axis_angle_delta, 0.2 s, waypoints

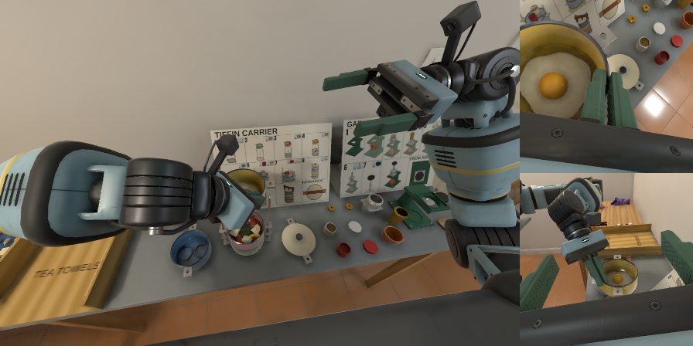R 430 -179 454, -2 99 -12, 99 4 17, 110. L 405 -33 265, 41 -59 -70, -82 -58 1, 5. Base. Head -7 45. Camera 179 -11 569, 70 -9 -71, -13 -99 0

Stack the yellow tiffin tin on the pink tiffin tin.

right position: 0.0 0.0 0.0
left position: 0.0 0.1 -1.3; rotation: 0.13 -0.50 0.85 0.2; gripper: 0.0
base: 0.0 0.0 0.0
